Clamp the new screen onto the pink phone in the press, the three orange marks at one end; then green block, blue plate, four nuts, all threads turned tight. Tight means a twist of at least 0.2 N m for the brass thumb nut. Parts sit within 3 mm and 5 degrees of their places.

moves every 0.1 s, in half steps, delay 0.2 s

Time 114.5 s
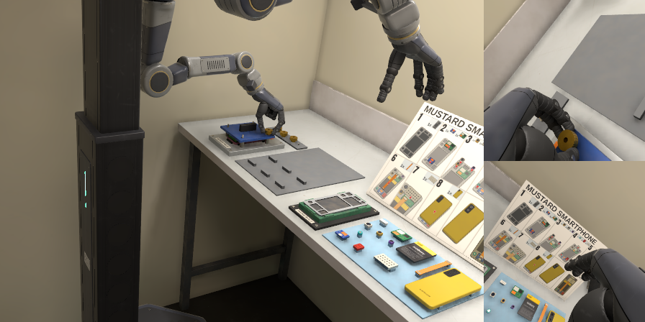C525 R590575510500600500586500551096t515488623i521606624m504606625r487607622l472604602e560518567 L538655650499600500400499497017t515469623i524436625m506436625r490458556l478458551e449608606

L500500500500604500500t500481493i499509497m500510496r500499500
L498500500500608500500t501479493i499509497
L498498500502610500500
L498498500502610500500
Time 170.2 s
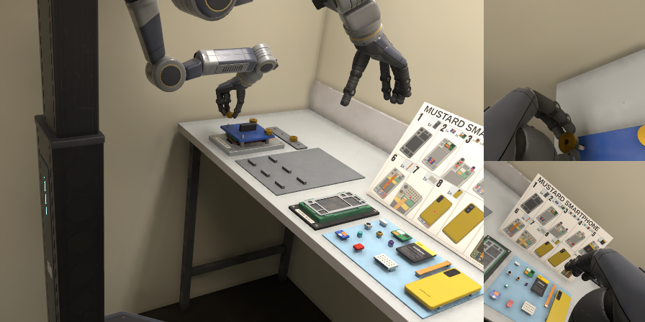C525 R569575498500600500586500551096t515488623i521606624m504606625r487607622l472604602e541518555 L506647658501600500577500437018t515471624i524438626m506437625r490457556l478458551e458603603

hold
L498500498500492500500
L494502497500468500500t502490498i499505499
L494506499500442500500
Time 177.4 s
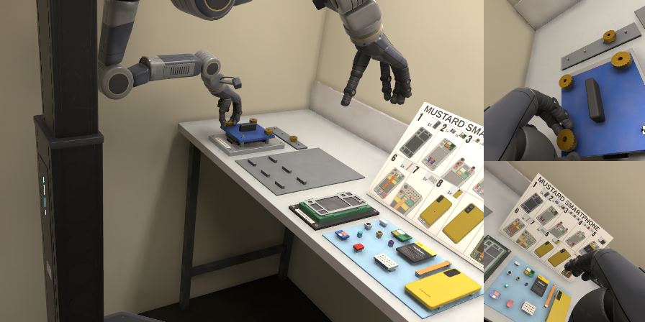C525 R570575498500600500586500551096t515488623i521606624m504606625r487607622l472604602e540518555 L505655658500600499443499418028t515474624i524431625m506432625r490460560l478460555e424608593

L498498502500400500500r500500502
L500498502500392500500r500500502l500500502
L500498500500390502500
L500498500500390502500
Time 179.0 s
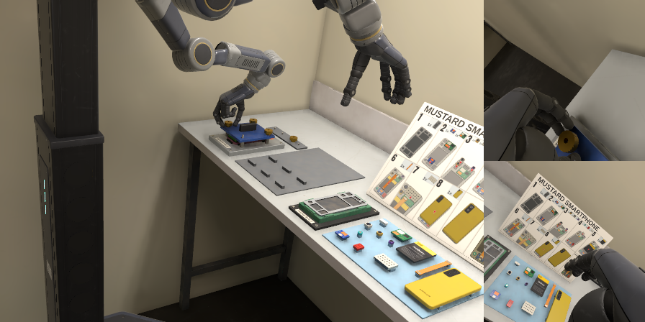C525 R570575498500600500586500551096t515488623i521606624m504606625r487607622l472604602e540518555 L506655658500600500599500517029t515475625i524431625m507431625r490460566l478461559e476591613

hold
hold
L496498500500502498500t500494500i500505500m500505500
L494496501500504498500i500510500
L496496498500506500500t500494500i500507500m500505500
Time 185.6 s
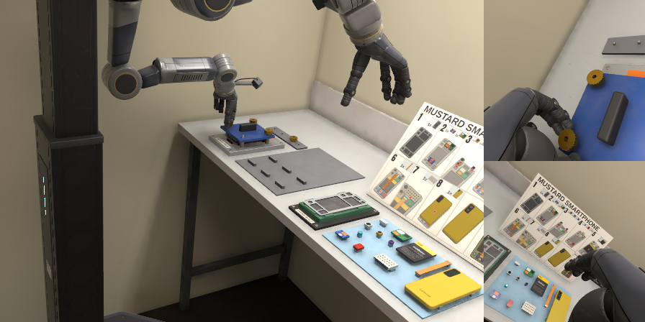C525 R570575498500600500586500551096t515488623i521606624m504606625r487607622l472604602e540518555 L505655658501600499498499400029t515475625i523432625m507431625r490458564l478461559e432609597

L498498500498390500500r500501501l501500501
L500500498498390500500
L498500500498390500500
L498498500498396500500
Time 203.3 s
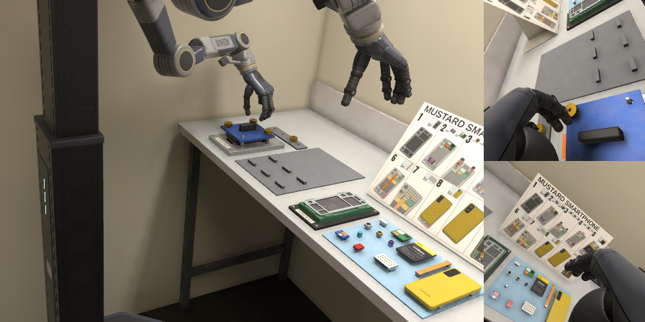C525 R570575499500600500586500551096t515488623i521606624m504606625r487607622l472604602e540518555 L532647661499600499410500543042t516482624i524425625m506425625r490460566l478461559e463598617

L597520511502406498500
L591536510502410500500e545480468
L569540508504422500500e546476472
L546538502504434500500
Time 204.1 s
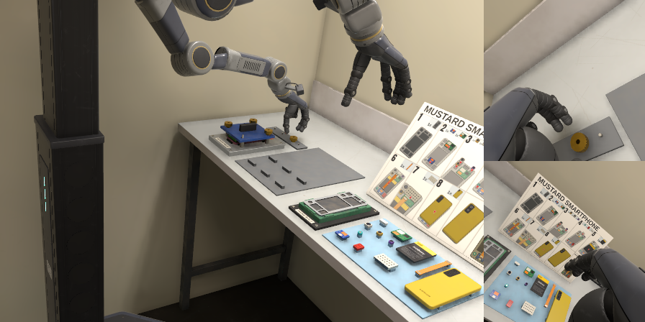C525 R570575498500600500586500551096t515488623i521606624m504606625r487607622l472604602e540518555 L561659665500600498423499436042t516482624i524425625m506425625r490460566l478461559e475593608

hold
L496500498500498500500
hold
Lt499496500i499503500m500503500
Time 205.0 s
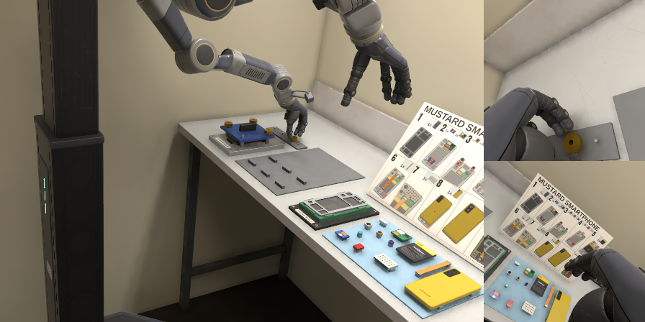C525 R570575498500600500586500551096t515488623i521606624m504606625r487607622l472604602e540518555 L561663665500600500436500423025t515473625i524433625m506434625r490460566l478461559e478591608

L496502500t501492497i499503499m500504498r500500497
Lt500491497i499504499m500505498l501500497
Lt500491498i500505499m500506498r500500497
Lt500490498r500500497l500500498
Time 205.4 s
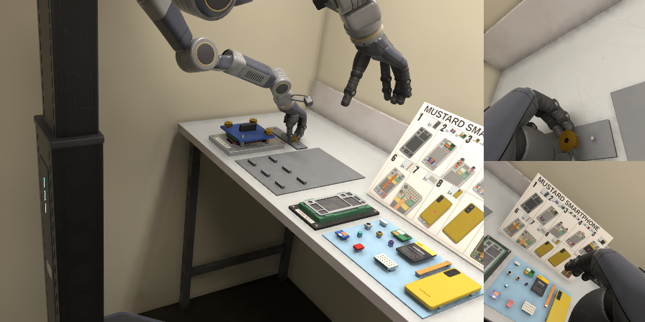C525 R570575498500600500586500551096t515488623i521606624m504606625r487607622l472604602e540518555 L561666665500600500436500423019t515470624i523435625m506436625r490460564l479461557e478590609

Lt500489497i499506499l500500498
L498488500t501487497m499506498r500500497l501499498
L496476498
L483454489m499507497r500499497l500499498
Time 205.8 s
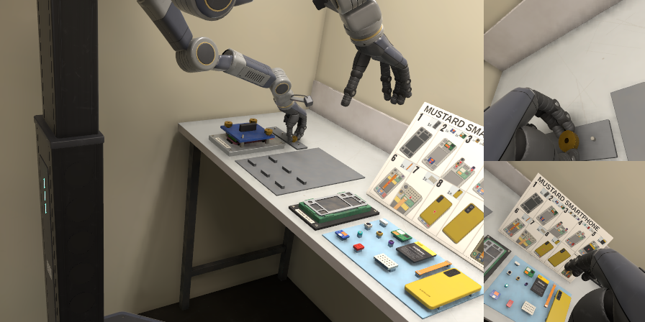C525 R570575498500600500586500551096t515488623i521606624m504606625r487607622l472604602e540518555 L561666665500600500436500423019t515470624i524436625m507436625r490460561l479461555e478590609

L464438477500498500500
L442434463500480500500
L427440452500458500500t500488496i500506498r500499498l500499498
L419456449498432500500
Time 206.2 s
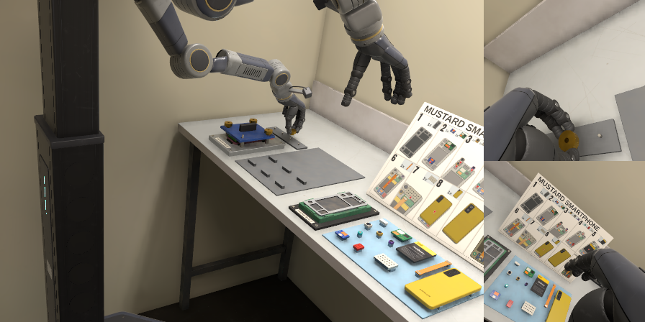C525 R570575498500600500586500551096t515488623i521606624m504606625r487607622l472604602e540518555 L558657663500600500436500423018t515469624i523436625m506436625r490459558l478459553e473595603

L419472451498410502500e486506453
L419486451500398502500r500498499e504494459
L421494449500396502500e513488469
L421498451500396502500e522486474
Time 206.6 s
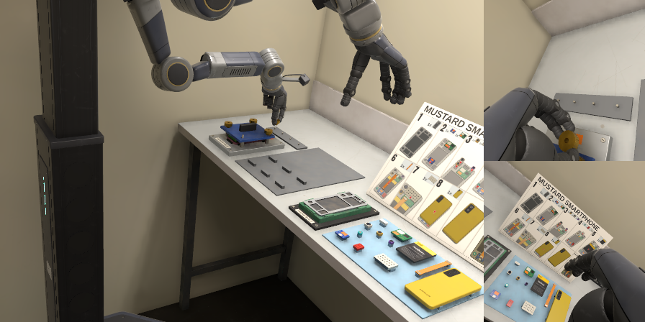C525 R570575498500600500586500551096t515488623i521606624m504606625r487607622l472604602e540518555 L539647651501600499489500401018t515470624i524437625m505436625r490458556l478458551e464600589

L421500451500396502500e526482478
L434508458500398502500e541474486
L451520470498400502500e554464499
L472522484498416502500
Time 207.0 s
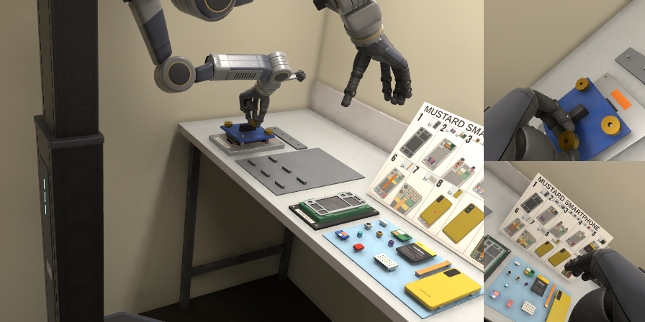C525 R570575498500600500586500551096t515488623i521606624m504606625r487607622l472604602e540518555 L522647640501600500562500422018t515470624i524437625m505436625r490457556l478458551e469597584

L490520495500438502500
L496512500500466500500
hold
hold
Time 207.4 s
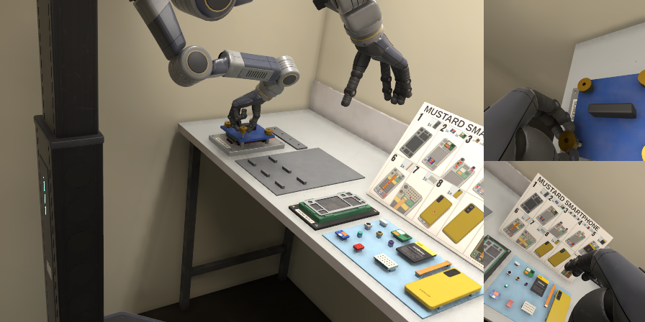C525 R570575498500600500586500551096t515488623i521606624m504606625r487607622l472604602e540518555 L518651637500600500593500464018t515470624i524437625m505436625r490457556l478458551e477592587

L498498498500500500500
L498498500
Lt500486496i498507498m501508498
L498506502500502500500t501479493i498510497m500511496
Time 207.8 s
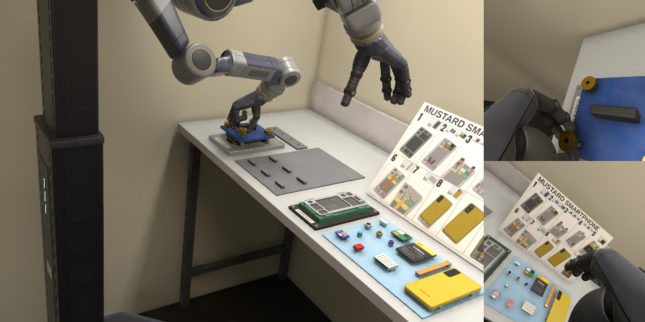C525 R570575498500600500586500551096t515488623i521606624m504606625r487607622l472604602e540518555 L518652637500600500595500468018t515470624i524437625m505436625r490457556l478458551e478591587

L498512502t501478493
L498514500500502500500t502478492i498511497m500512495
L498512500500504500500m500512495
L496506500500522500500
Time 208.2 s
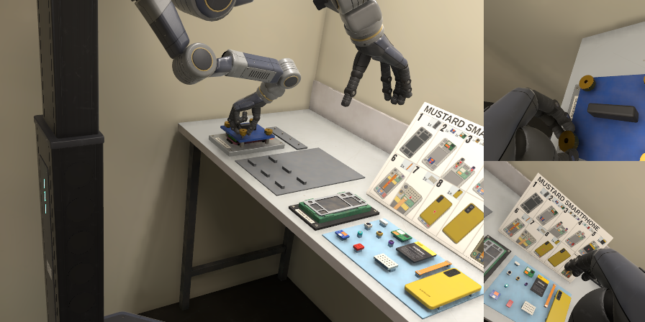C525 R570575498500600500586500551096t515488623i521606624m504606625r487607622l472604602e540518555 L518653638500600500595500468017t514469624i524437625m506436625r490457556l478458551e478591588

L496502498500544500500
L496502498500572500500
L496502498500596500500
L496502498500608500500
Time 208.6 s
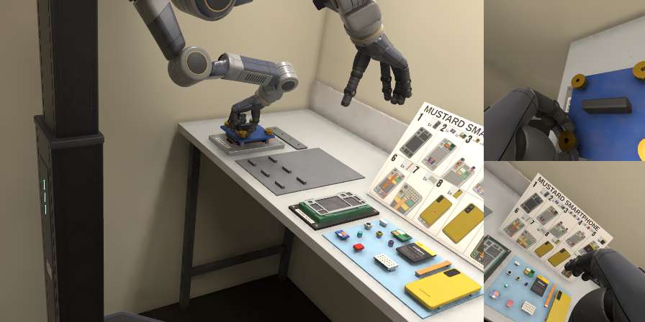C525 R570575498500600500586500551096t515488623i521606624m504606625r487607622l472604602e540518555 L518655638500600500588500452017t515469624i523437625m506437625r490457556l478458551e474594586

L496502500498610500500
L496504500498610500500
L496504500500610500500
L496502500500610500500
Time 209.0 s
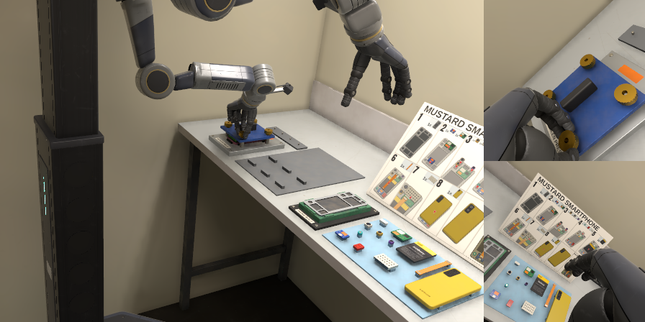C525 R570575498500600500586500551096t515488623i521606624m504606625r487607622l472604602e540518555 L517655638500600500520500402017t515469624i523437625m506437625r490457556l478458551e444607588

L496502500500608500500
L496504500500596500500
L494504501498584500500
L494504501498580500500
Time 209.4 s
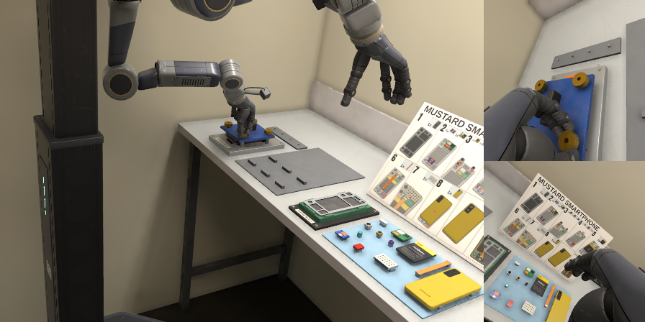C525 R570575498500600500586500551096t515488623i521606624m504606625r487607622l472604602e540518555 L517655638499600500450500413017t515469624i523437625m506437625r490457556l478458551e428608595

L496504500500576500500t500478492
L496502500500574500500
L496504502500574500500
L496504502500576500500
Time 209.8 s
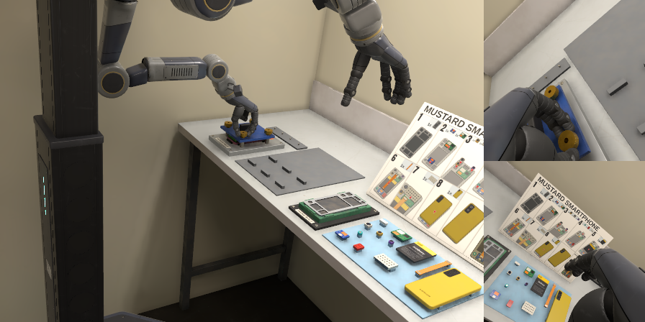C525 R570575498500600500586500551096t515488623i521606624m504606625r487607622l472604602e540518555 L517655638499600500410499457017t515469624i523437625m506437625r490457556l478458551e422608596

L496502500500578500500
L496504502498582500500
L498504502498594500500
L498502502500606500500
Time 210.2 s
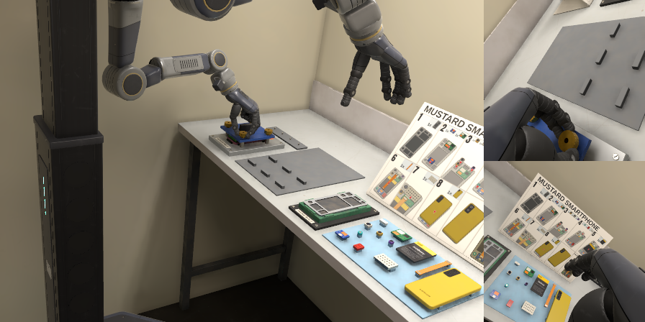C525 R570575498500600500586500551096t515488623i521606624m504606625r487607622l472604602e540518555 L517655638499600501402499520017t515469624i523437625m506437625r490457556l478458551e441608593

L498502502500610500500
L500502502500610500500
L500500502500610500500e574458564
L498500502500610502500
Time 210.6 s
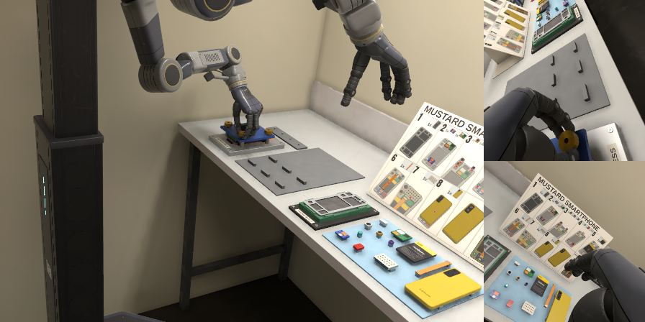C525 R570575498500600500586500551096t515488623i521606624m504606625r487607622l472604602e540518555 L517655638500600500445500584017t515469624i523437625m506437625r490457556l478458551e462601605

L500502502500608502500
L500502502500608500500
L498500500500610500500
L498500500500600500500
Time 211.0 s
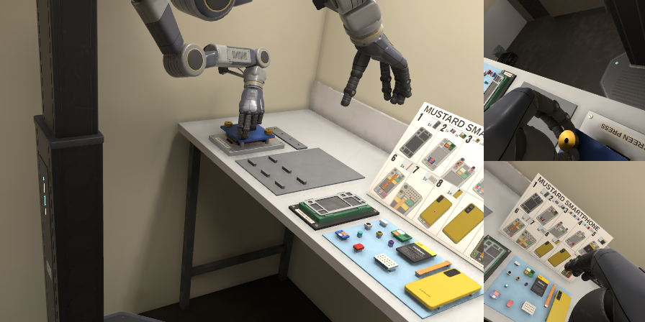C525 R570575498500600500586500551096t515488623i521606624m504606625r487607622l472604602e540518555 L518655638499600500524500597017t515469624i523437625m506437625r490457556l478458551e473593615

L498502500500578500500
L498502500500554500500
L498500500500526500500
L498502500500508500500
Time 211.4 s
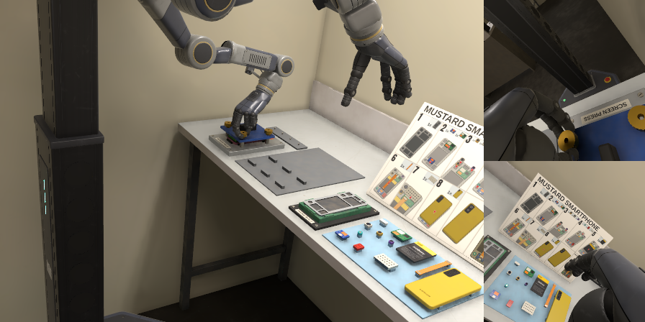C525 R570575498500600500586500551096t515488623i521606624m504606625r487607622l472604602e540518555 L518655638500600500579500561017t515469624i523437625m506437625r490457556l478458551e477589616

hold
hold
L498500500500490500500t500487496i499507498m500507498
L496500502500476500500t500498500i500501500m500501500
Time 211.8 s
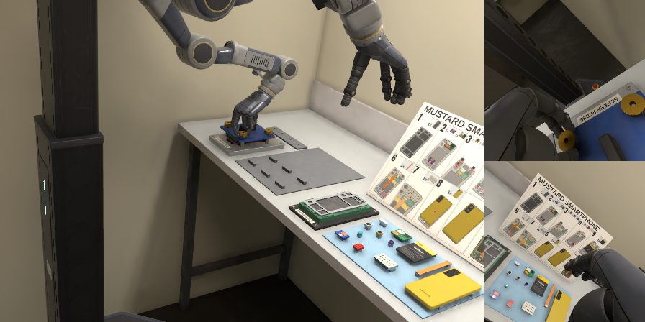C525 R570575498500600500586500551096t515488623i521606624m504606625r487607622l472604602e540518555 L518655638499600500583500555017t514469624i523437625m506437625r490457556l478458551e477589616

L496502502500450498500t500501500i500499500m500499500
L498502500502422498500t501502500i500497500m500498500
L498500500502402500500t501503500i500496500m500497500
L498500500500394500500t501503500
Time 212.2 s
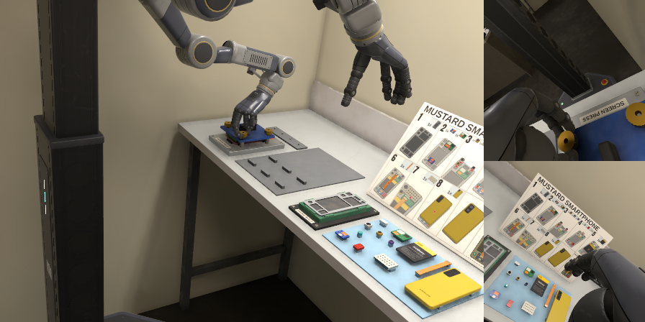C525 R570575498500600500586500551096t515488623i521606624m504606625r487607622l472604602e540518555 L517655638499600500571500571020t513471624i524436625m506435626r490457556l478458551e477589617

L496500498500392498500m500499499
L496498498500392498500
L496498498500392500500r500501502l500501501
L496500496500392500500m500499500r500504503l501503503
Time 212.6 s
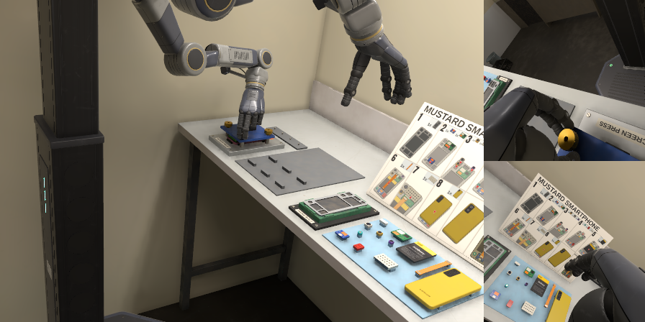C525 R570575499500600500586500551096t515488623i521606624m504606625r487607622l472604602e540518555 L518655638499600500500500600026t514474624i524432625m506432625r490457556l478458551e469596612

L496500498500390500500t501501500i500499500r500501505l501502505
L498500498502392500500r500501504
L498500498502400500500r500499505l500500503
L498500498500406500500r500501505l500499503
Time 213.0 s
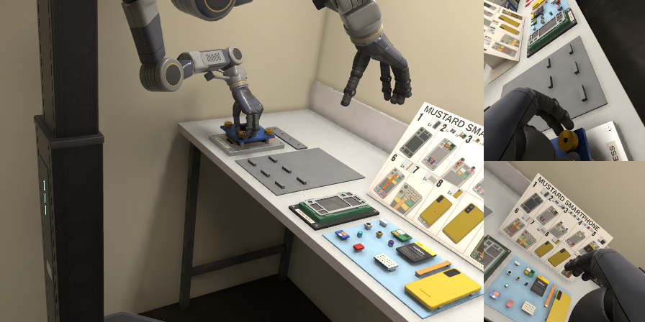C525 R570575498500600500586500551096t515488623i521606624m504606625r487607622l472604602e540518555 L517655638499600500419499559027t515474624i524432625m506432625r490459560l479461554e448607596

L498500498500414498500l500500503
L500500498500422498500r500500502
L500500498500426500500r500500501
L500500498500426500500l500500501
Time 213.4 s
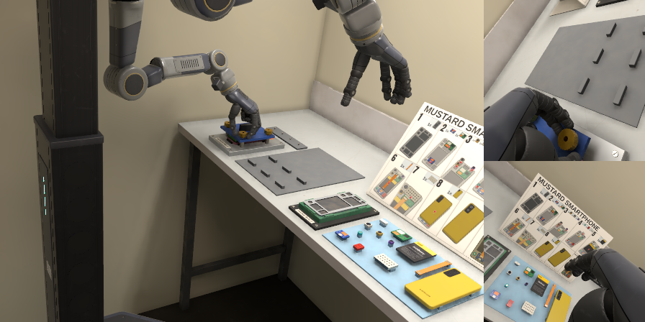C525 R570575498500600500586500551096t515488623i521606624m504606625r487607622l472604602e540518555 L517655638499600500400499501028t515475624i524431626m506432625r490460565l478460558e431609594

L500498496500426498500
L500498498502426498500
L500500500502420500500
L500500500500412500500
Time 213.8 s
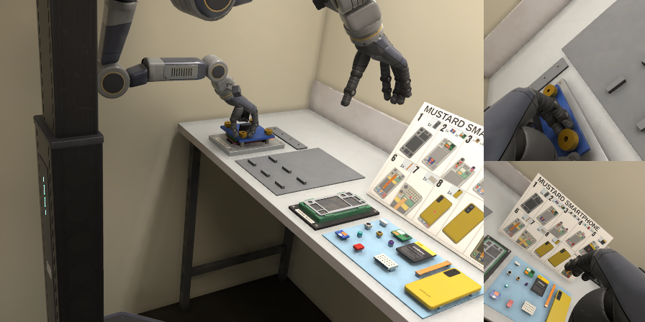C525 R570575498500600500586500551096t515488623i521606624m504606625r487607622l472604602e540518555 L517655638499600500419499442028t515475624i524431626m506432625r490460566l478461559e422608596

L500498500500404500500
L500498500500396500500e592496470
L500498500502392500500
L498500498500390502500
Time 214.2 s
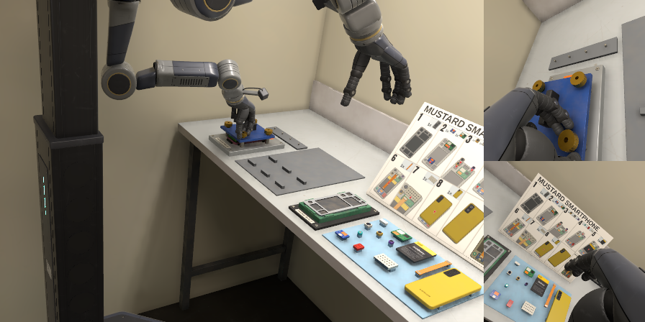C525 R570575498500600500586500551096t515488623i521606624m504606625r487607622l472604602e540518555 L517655638500600500474500403028t515475624i524431626m506432625r490460566l478461559e436608593

L498498500500390500500
L498498502500390500500
L496500502500392500500
L498498500500400500500
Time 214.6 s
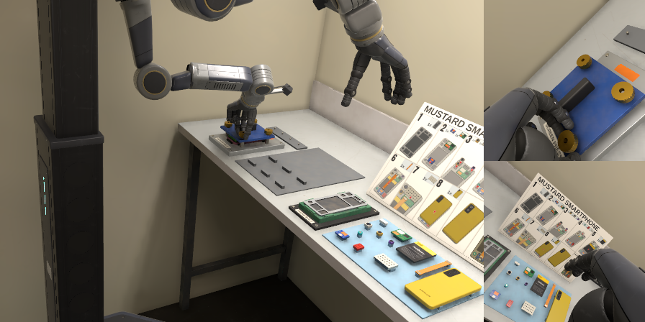C525 R570575498500600500586500551096t515488623i521606624m504606625r487607622l472604602e540518555 L518655638500600501554500416028t515475624i524431626m506432625r490460566l478461559e461601587

L498498500500422500500
L498498500500460500500
hold
hold
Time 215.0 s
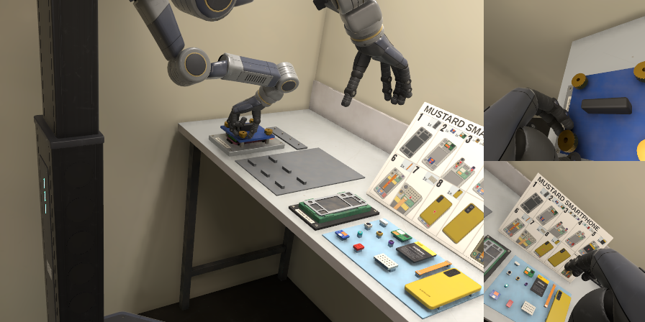C525 R570575498500600500586500551096t515488623i521606624m504606625r487607622l472604602e540518555 L518655638499600500593501464028t515475624i524431626m506432625r490460566l478461559e476593590

hold
L496500502500502498500t500495501i500505500m500506501
L494500503500504498500t500491501m500509501
L494500501500508500500t500494500i500506500m500505500
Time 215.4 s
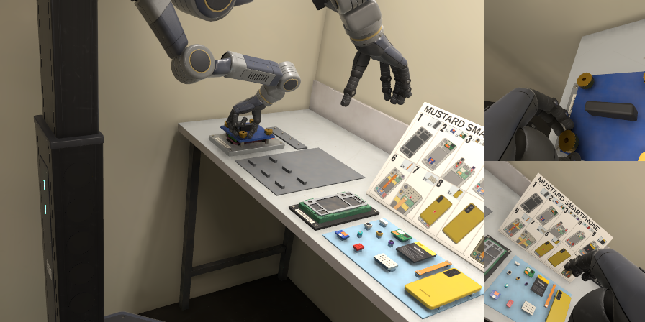C525 R570575498500600500586500551096t515488623i521606624m504606625r487607622l472604602e540518555 L518655638499600500595501468028t515475624i524431626m506432625r490460566l478461559e477592591

L496500500500512500500t500500499i500506500
L496500500500520500500t500492498i500502499m500504498
L496500500500530500500t501483495i499505498m500509497r500500498l501500498
L498500500500550500500t501478493i499506497m500510496r500500497
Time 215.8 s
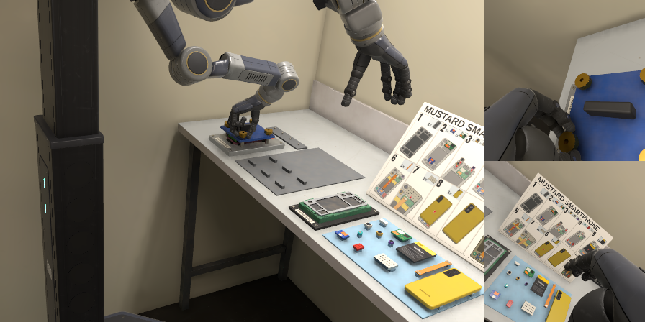C525 R570575498500600500586500551096t515488623i521606624m504606625r487607622l472604602e540518555 L517655638500600500593500463020t515472625i524437626m506436626r490460566l478461559e475593590

L496500500500570500500t501479494i499507498l501499497
L496500500500590500500t501478493i499508498m499511496r500500497e411542490
L496500500500602500500t501476492i498509497m499512495r500500497l500500498
L496500500500608498500t501474490i498511496m499513494l500500498
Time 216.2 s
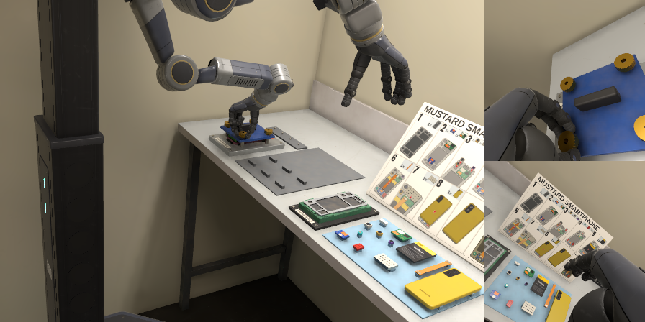C525 R570575498500600500586500551096t515488623i521606624m504606625r487607622l472604602e540518555 L517655638500600500573500431018t516470624i524438625m507438626r490460563l479461557e465599588

L496500500500610500500r500500497l500500498
L496500500500610500500t500474491l500499498
L496500500500606500500r499500497l500499498
L496500500500598500500
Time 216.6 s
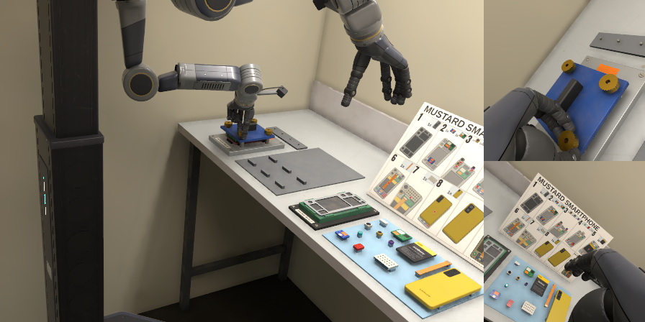C525 R570575498500600500586500551096t515488623i521606624m504606625r487607622l472604602e540518555 L517655638500600500500500400017t517470624i524437625m506438625r491460560l479460555e440608591

L496502500498588500500r500499498l500499498
L496502500498582498500
L496500500498576498500
L496500500500572500500t499476491r500499499
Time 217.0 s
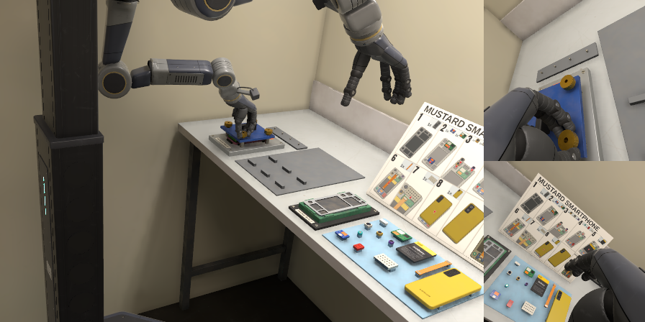C525 R570575498500600500586500551096t515488623i521606624m504606625r487607622l472604602e540518555 L517655638499600500432500427017t517469625i524437625m506437626r490460558l478459552e424608596

L496502502500572500500
L496502502498574500500
L496500502498576500500r499498499l500500499
L496502502498580500500e598496493
